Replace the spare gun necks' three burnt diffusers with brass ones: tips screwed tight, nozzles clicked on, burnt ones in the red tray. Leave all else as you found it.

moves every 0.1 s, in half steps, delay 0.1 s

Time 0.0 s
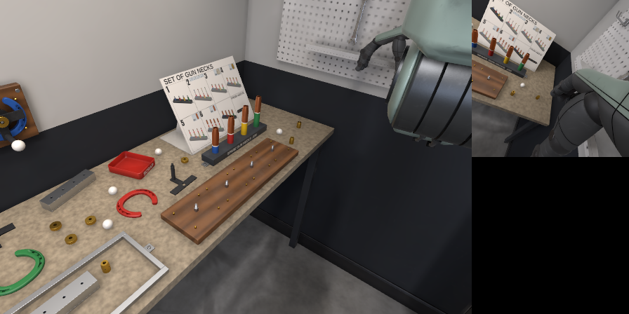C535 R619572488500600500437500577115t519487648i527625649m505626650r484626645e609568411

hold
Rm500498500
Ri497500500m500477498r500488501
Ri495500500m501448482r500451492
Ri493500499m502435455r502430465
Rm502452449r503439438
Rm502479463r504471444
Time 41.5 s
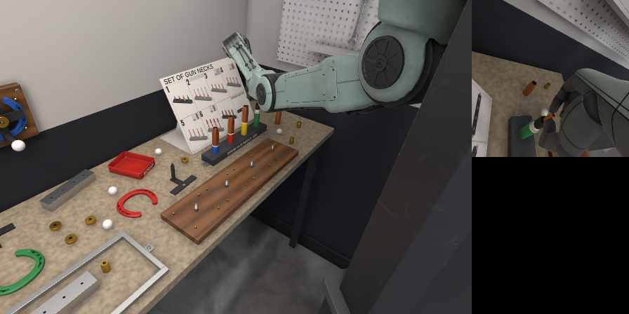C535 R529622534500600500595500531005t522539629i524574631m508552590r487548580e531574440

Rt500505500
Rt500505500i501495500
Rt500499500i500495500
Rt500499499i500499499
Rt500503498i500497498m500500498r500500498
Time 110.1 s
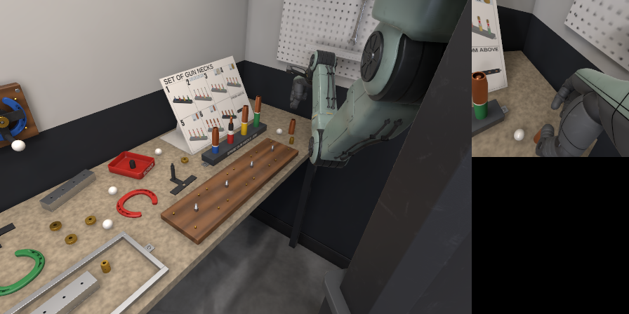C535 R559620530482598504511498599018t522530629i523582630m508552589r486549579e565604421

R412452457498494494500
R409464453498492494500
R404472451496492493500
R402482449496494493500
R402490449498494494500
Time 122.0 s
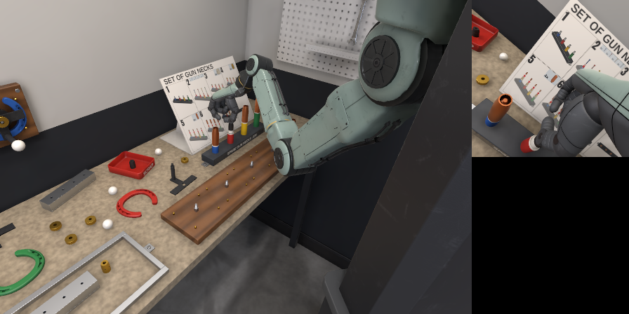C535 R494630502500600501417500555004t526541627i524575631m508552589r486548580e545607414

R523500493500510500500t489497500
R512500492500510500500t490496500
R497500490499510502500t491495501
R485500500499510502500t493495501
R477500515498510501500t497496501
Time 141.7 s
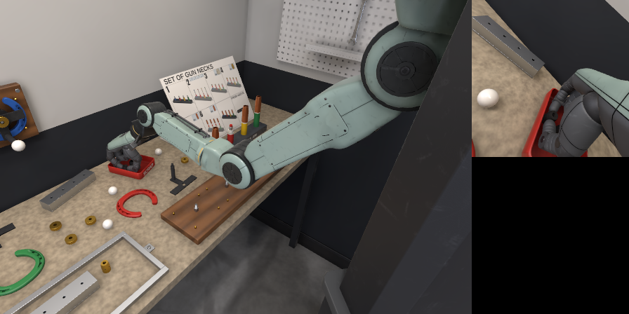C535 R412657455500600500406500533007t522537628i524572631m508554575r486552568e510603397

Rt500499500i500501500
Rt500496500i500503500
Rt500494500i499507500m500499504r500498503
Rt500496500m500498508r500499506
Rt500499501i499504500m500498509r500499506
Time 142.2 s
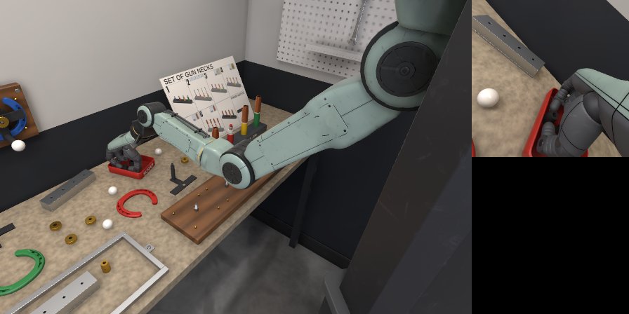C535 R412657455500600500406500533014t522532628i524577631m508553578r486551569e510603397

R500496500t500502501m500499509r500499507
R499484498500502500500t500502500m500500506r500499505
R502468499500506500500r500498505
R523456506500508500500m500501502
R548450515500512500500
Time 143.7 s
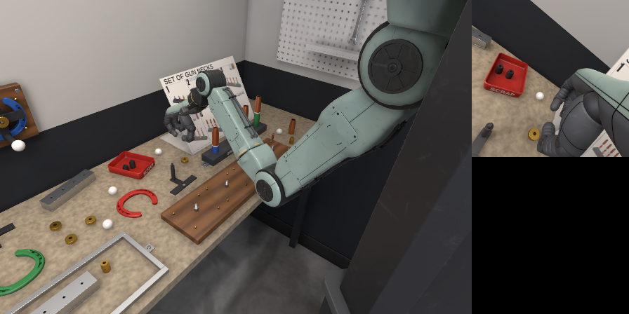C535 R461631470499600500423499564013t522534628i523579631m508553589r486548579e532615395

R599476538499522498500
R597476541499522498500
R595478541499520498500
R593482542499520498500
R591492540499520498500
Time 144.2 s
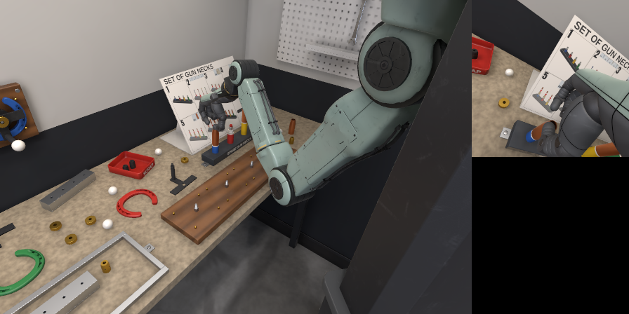C535 R490624482499600500439499579013t522534628i523579631m508553589r486548579e543616398

R588500539499518498500
R588512537499518498500
R589520535499516498500
R591524532501514498500
R590524530501514498500
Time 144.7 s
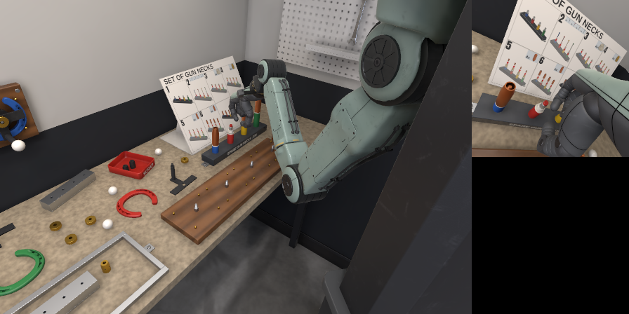C535 R512627491499600500451500587013t522534628i523579631m508553589r486548579e550617399

R589522533500514500500
R590520536500514500500
R589518541501514498500
R589514543501514498500
R589514543500514500500
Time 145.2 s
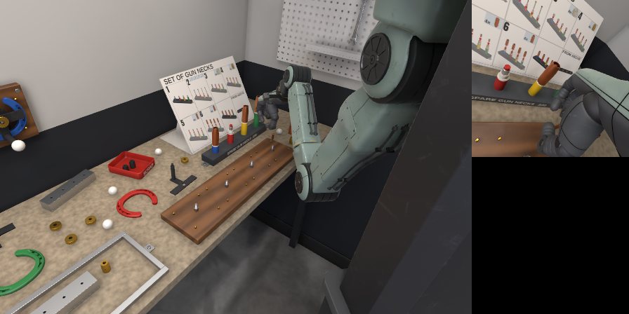C535 R536632501500600500463500593013t522534628i523579631m508553589r486548579e558617400

R588518543502514499500
R584526540501514498500
R579532535501514498500
R564538527502514499500
R549542519502512499500
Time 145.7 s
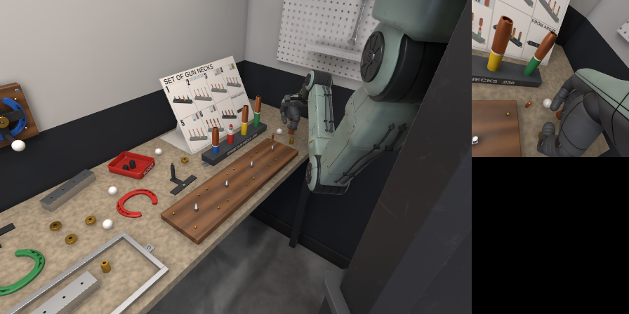C535 R561640513499600500477500597013t522534628i523579631m508553589r486548579e567615405

R532538511
R518530505500504500500
R507518502500504500500
hold
hold
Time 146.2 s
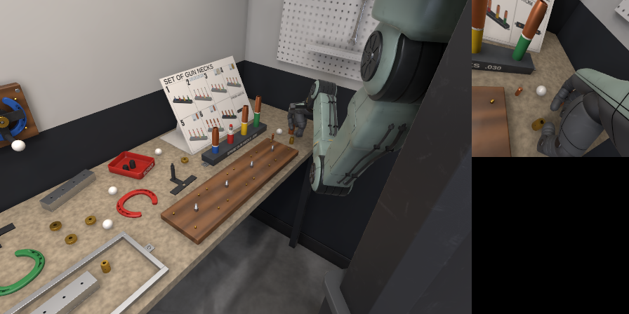C535 R566647515499600500481500598013t522534628i523579631m508553589r486548579e568615405

hold
hold
R500514500
R500528500
R499538498
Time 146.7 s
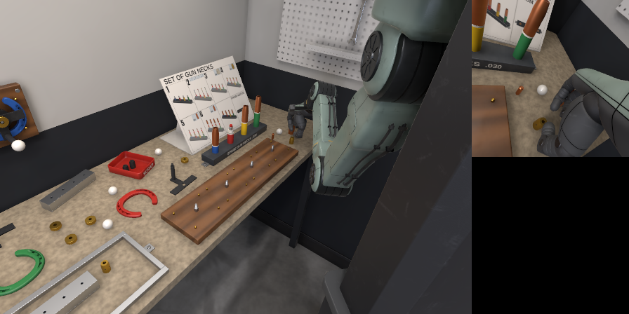C535 R566649515500600500481500598013t522534628i523579631m508553589r486548579e568615404

R499538498
R500530500
R500520500
R500510500
hold
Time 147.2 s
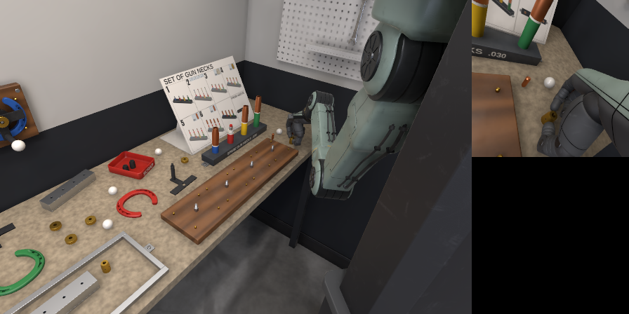C535 R566657515500600500481500598013t522534628i523579631m508553589r486548579e568616402

hold
R500500500t500501500i500498500
Rt500505500i500495500
Ri501495500
Ri501495500
Ri501495500
Rt500497500i500499499
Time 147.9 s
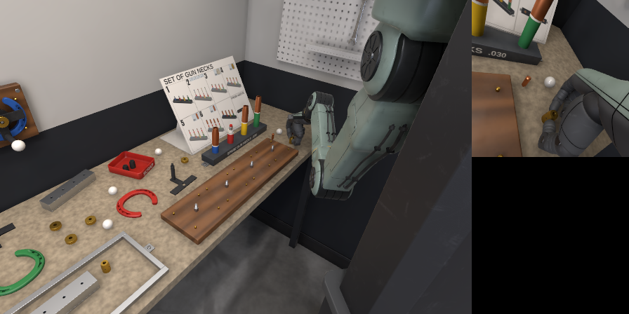C535 R566657515500600500481500598006t522538629i524573631m508553589r486548579e568616402

Rt500499499i500498498
Rt501502498i500497497m500500496r500500497
R498496501t501505498i501495498r500500496
R494478502500496500500
R486454502500492500500t500504499i501495499m500500496r500500497
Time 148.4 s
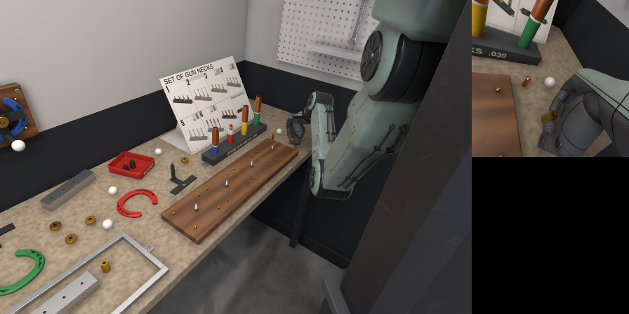C535 R566656515500600500480500598005t522537628i524571630m508553586r486548576e568616403

R473434501500488500500t500505499r500500497
R460422499500484500500m500500496r500500497
R446420493500482500500t501506498i501494498m500500496r500501497
R433422484500482500500r500501497
R422432475498482501500m500500497r500501497
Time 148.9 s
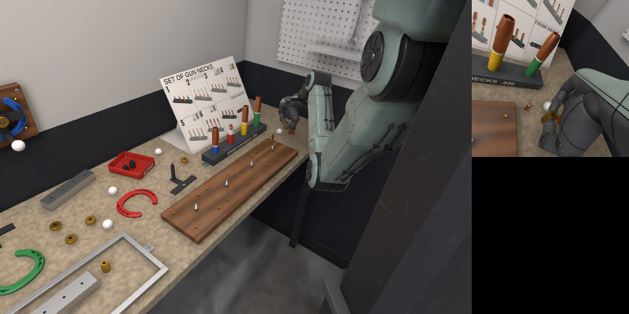C535 R553635513500600501466499594005t522538628i525570630m508553580r486549571e565613408

R415442466498482501500m500500497r500501497
R410452464498482501500
R408460462498482501500m500501498r500501498
R408472464498482501500
R410482470500482500500
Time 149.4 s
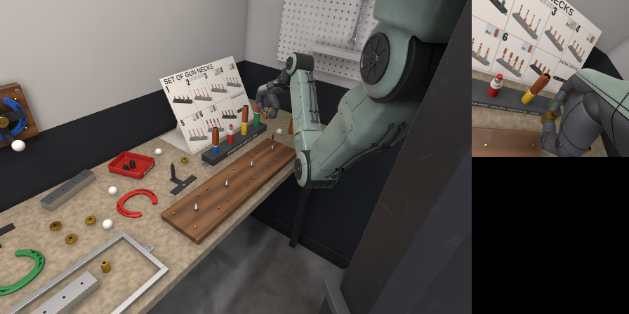C535 R529623503500600500450500587005t522538628i525570631m508554576r486551568e557613408

R410496478500482500500
R411508486499484502500
R419518494499486502500
R433524499500490500500
R450522500500492500500
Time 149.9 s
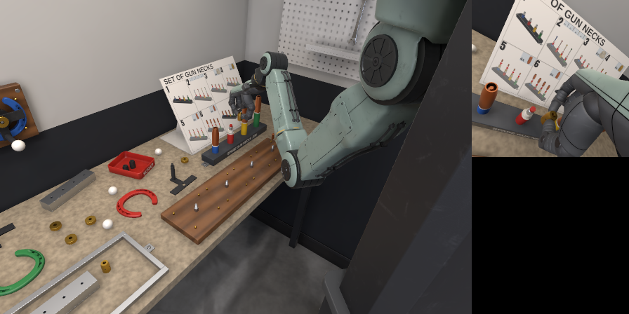C535 R506626500501600500439501579005t522538628i525570631m508554576r486551568e548612408

R466518499501494502500
R484510501
hold
R500500500
hold
hold
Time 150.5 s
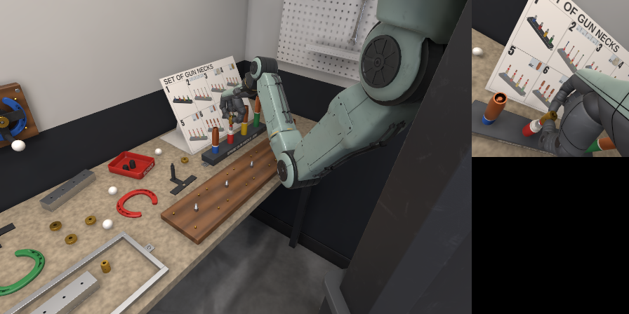C535 R502628500500600500437500578005t522538628i525570631m508554576r486551568e547612407

R501506502504500505500
R501514502507500508500
R502524499
R502532499
R500528500
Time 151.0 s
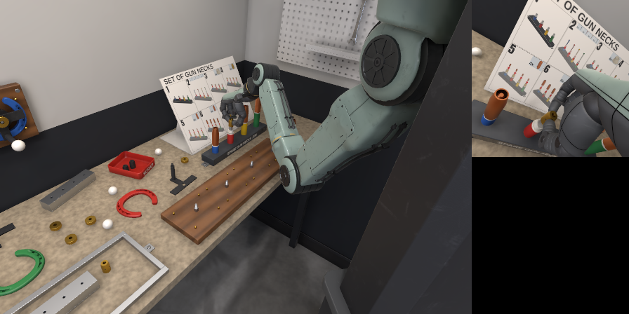C535 R501632500496600503437495577005t522538628i525570631m508554576r486551568e548614405

R500518500
hold
hold
Rt500504499i500495498r500501500
Rt500501499i500498499
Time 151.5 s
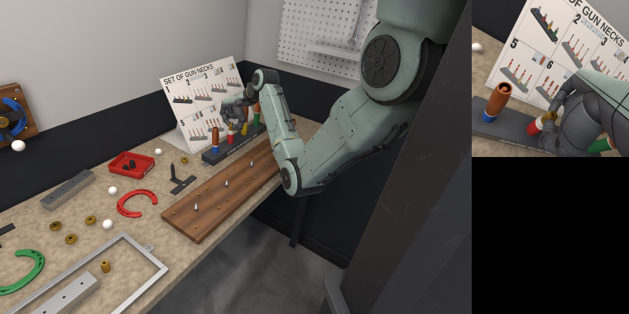C535 R502635500496600503437495577005t522538628i524570631m508554576r486551568e549615403

Rt500499500i500501500r500499500
Rr500499500
Rt500499500i500501500
Rt500499500
Rt500496500i500503500
Rt500494500i499508499m500499504r500499503
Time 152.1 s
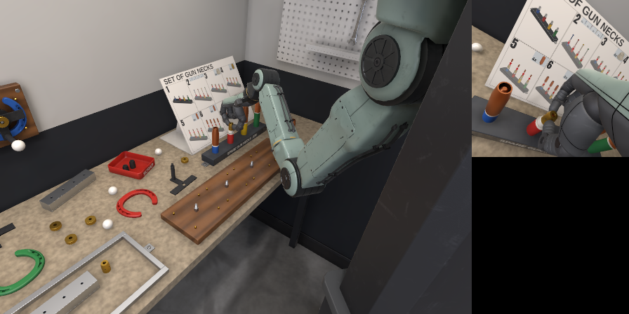C535 R502635500496600503437495577009t522535628i524573631m508554576r486550568e549615403

Rm500500507r500499506
Rt500499501i499504500m500500507r500498509
R500498500t500502500m500500507r500499507
R498484501500498500500t500503500m500499506r500500506
R499468502500494500500m500499505r500500503
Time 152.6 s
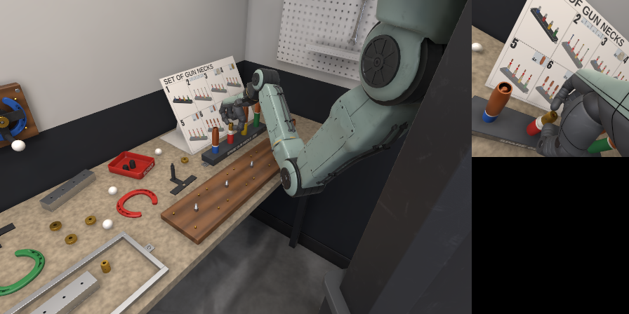C535 R502635500496600503437495577015t522532629i523580631m508553585r486548577e549615403

R508454506500492500500r500500502
R524446510499490498500m500500502
R549444519499488498500
R571448529498486499500
R587460533498486499500
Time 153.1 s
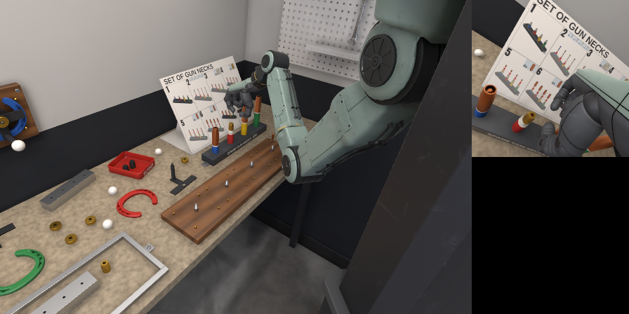C535 R509622503497600503430496571013t522534628i523580631m508552590r486548579e550611411

R594476535498488499500
R590498538498488499500
R582518539499486498500
R573542535499486498500
R561564530499486498500
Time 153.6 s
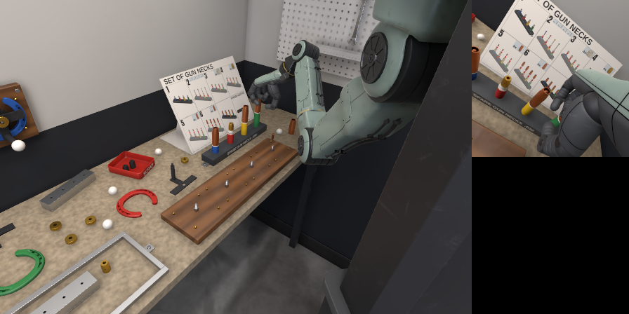C535 R535622514498600501420498560013t522534628i523580631m508552590r486548579e563603423

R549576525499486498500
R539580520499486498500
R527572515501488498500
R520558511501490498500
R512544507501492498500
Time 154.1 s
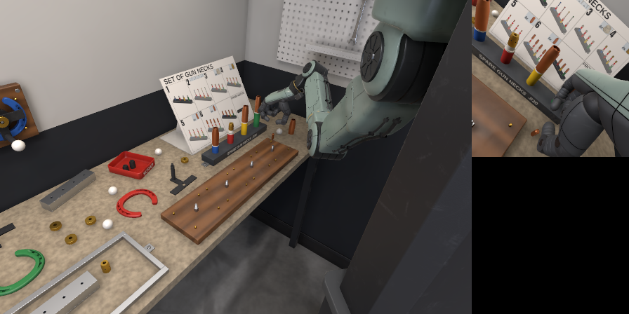C535 R544641519499600499413500550013t522534628i523580631m508552590r486548579e567601425

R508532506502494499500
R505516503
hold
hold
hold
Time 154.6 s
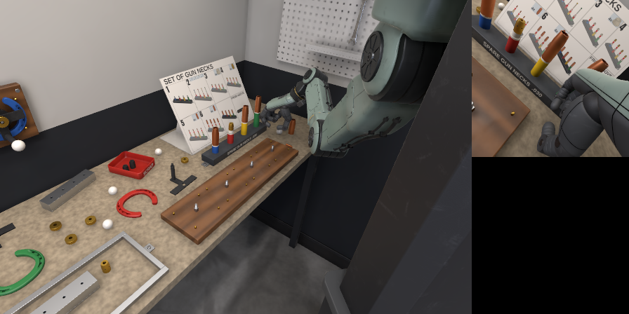C535 R546646521500600500412500547013t522534628i523580631m508552590r486548579e569600426

hold
hold
R512504490500504500500t500496500i499503500
R527506478500508500500t500493501i499506500
R545512462501514502500
R556518455501516504500t500497500
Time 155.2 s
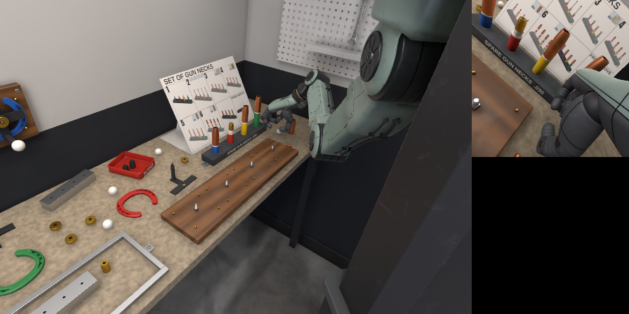C535 R550647517500600501414499551020t522529629i523584631m508552590r486548579e571605420

R552522458501516504500
R542522467501514502500
R529518477500510500500
R519514486500506500500
R508506493
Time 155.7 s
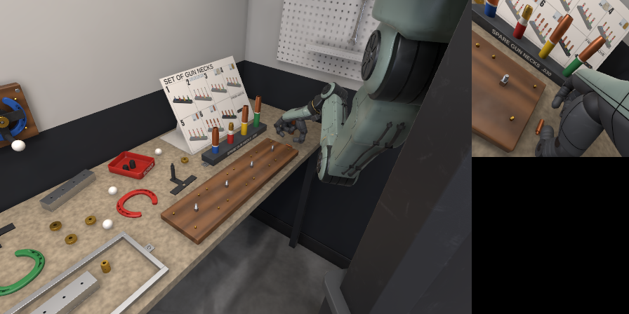C535 R561652508497600502421497561022t522528629i522585631m508553590r486548579e574612409

R503504497500500500500
hold
hold
R500512500500502500500
R500524500501504502500
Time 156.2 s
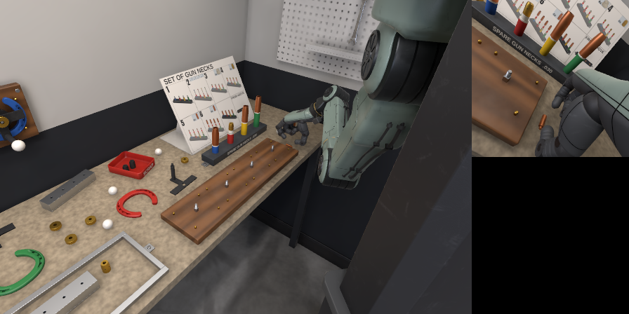C535 R562653508497600502422496562022t522528629i522585631m508553590r486548579e574612409

R500528500502504501500
R500526500
R500520500
R500512500
R500504500
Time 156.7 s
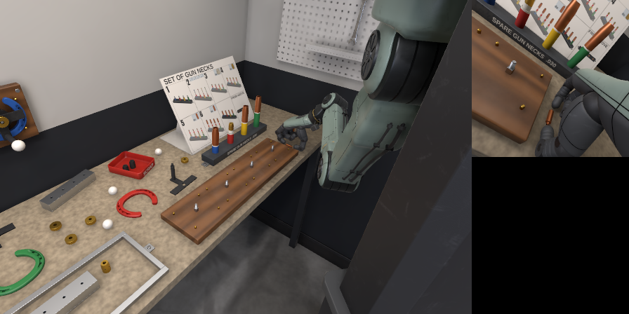C535 R562660508496600503423495564022t522527628i522585631m508553590r486548579e574613407

hold
Rt500499501
hold
Rt500501501i500498500
Rt500505501i501495500
R500504500t500505500i501495500
Ri501495500
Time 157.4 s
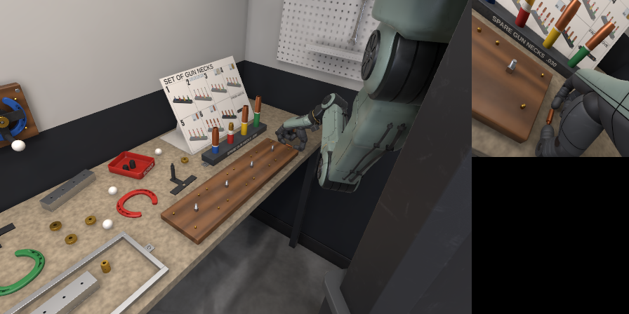C535 R562660508497600503423495564017t522531629i523581631m508553590r486548579e574613407

Ri500495500
Ri500495500
Rt500498500i500499499
Rt501500500i500498499m500500497r500500498
Rm500499496r500500496
Rt500502500i500497499
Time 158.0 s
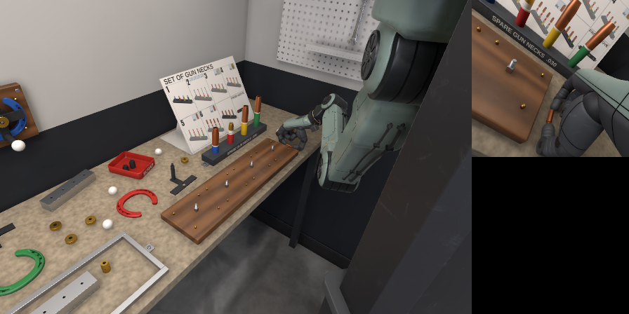C535 R562660508497600503423495564014t522531628i523578630m508552587r486548577e574613407

Rm500500496r500500496
Rt500502500m500500496r500500497
Rm500500496r500501497
Rm500500497r500501498
hold
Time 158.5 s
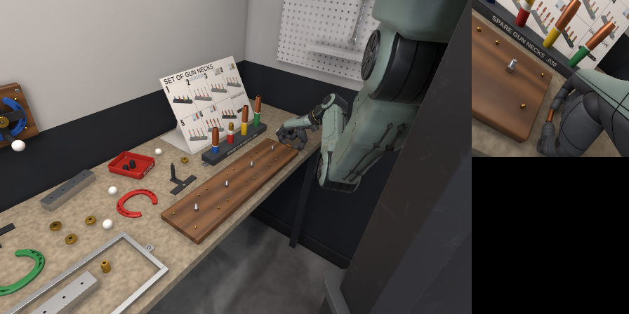C535 R562660508497600503423495564013t522533628i523578630m508552582r486549573e574613407

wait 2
R498500501
R500498500
R504494505500496500500
R509492510500488500500
R517494516500480500500t500502499i501496499m500501499r500501499
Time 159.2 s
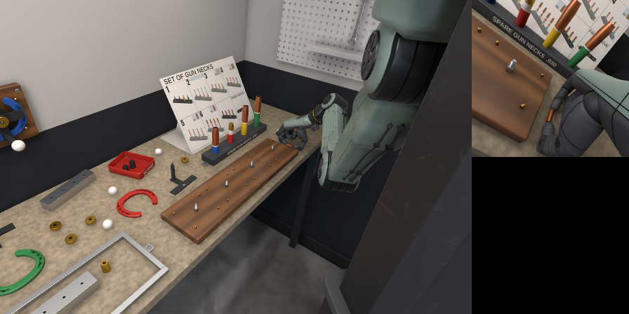C535 R563659508497600503421495562013t522533629i523577630m508552581r486549572e574612409

R525498522500476500500
R526500526500474500500
R524500524498472501500
R520502517500478500500
R514506511500486500500
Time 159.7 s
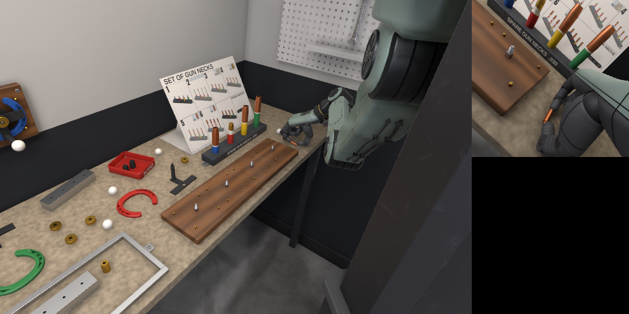C535 R568659514496600502410495543012t523533629i524577630m508553580r486550571e579602421

R506508505i500497500
R502506501m500500501r500500501
R500502500t500501500i500499500r500499501
Ri500498500m500500502
Rt500501500
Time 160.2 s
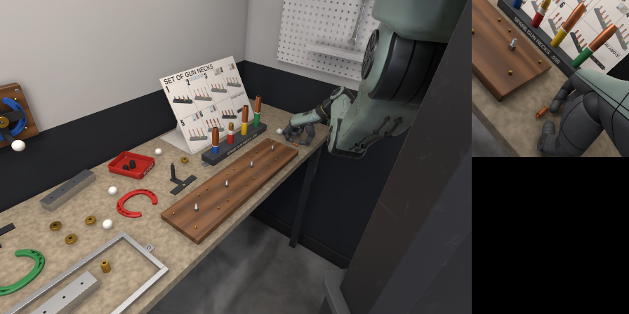C535 R570660515496600501407495538009t522535628i524574630m508553581r486550572e581598425

Rt500502500i500498500m500499500
R500500500t500502500i500498499m500500499
Rt500502500r500501499
Rt500502500i500498500
Rm500500499
Ri500498500
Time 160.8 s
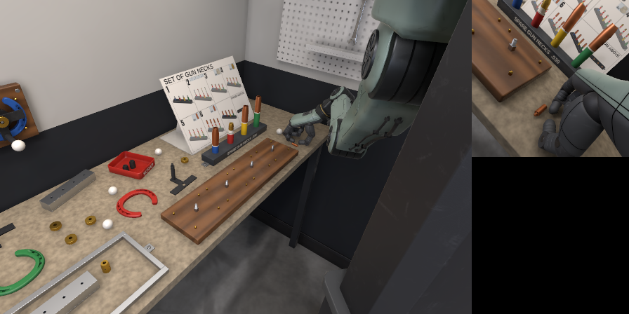C535 R570660515496600501407495538003t523539628i524569630m508553580r486550571e581598425

Rt500502500i500498500
Rt500502500
Rt500502500i500498500
Rt500502500
Rt500502500i500498500
Rt500502500i500498500
Rt500502500
Rt500502500i500498500
Rt500502500
Ri500498500
R500496500500508500500t499500500i500501500m500500501r500499501
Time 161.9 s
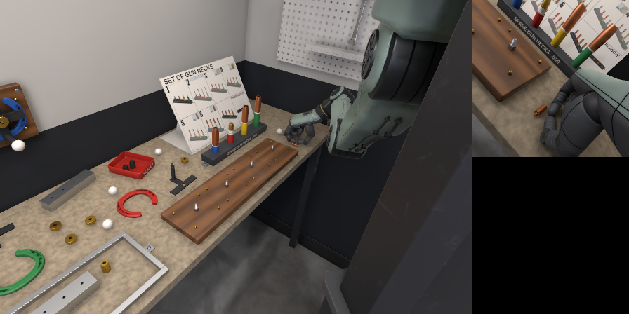C535 R570660515496600501407495538000t523543628i525565630m508553580r486550571e581598425

R500492500500522500500t499497500i499505500m500500505r500499504
R499488498500538500500t500494501i499509501m500500506r500499507
R499488498500552500500t500494501i499509501m500500504r500499507
R499488496500562500500m500500503
R499488496502568499500m500500503
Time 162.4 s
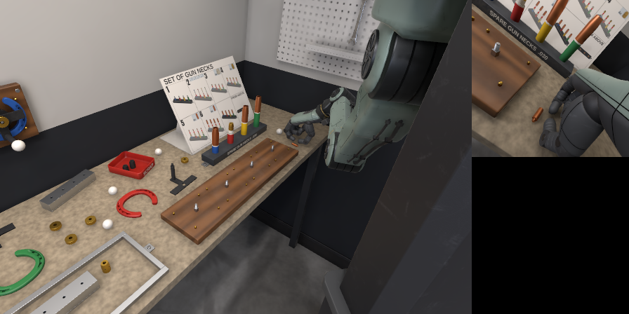C535 R570658515496600502425496566006t522538629i524574631m508553585r486549579e577609413

R499490496502568499500m500500504
R498490494502566499500
R496492495502566499500
R496494495502564499500
R498496494500562500500
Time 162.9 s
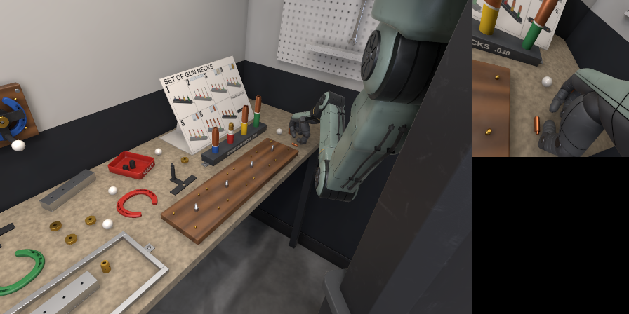C535 R570655514498600505474495596007t522537629i524575631m508553589r486549579e570617400

R498496492500560500500
R496496493501560498500
R496496493499562498500
R496496495499562498500
R496494495499562498500
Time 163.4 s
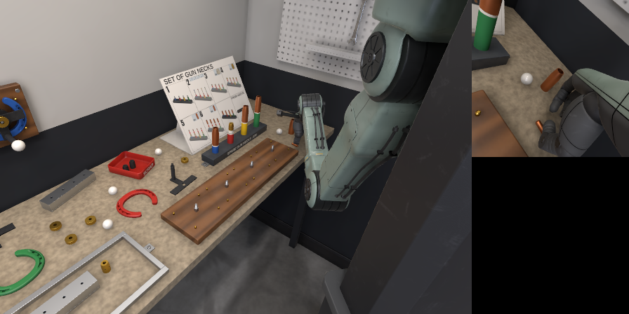C535 R570653512501600506532494595008t522537629i524575631m508553589r486549579e563620395

R496496493499566498500
R498496492498570499500
R496496493498568499500
R496496493498566499500
R496498495498556499500
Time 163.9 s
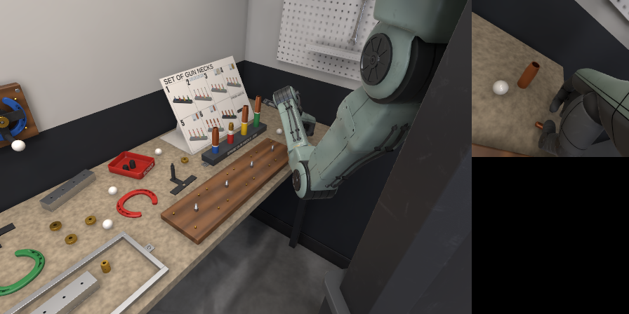C535 R569652510505600504585493553008t522537629i524575631m508553589r486549579e555614406

R497498497498544499500
R499502496498532499500
R499502496498520499500
R499502498498510501500
hold
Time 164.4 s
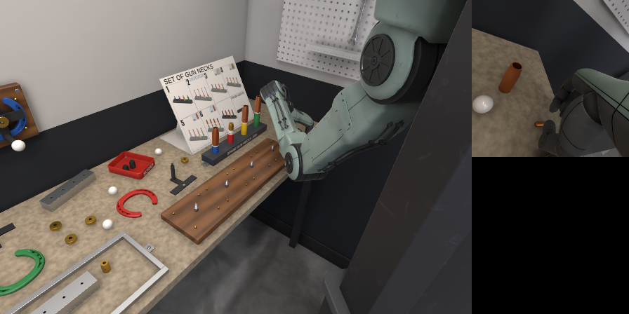C535 R569652509507600502597493522007t522537629i524575631m508553589r486549579e552609413

hold
R500514500
R499526498
R499532498
R500530500
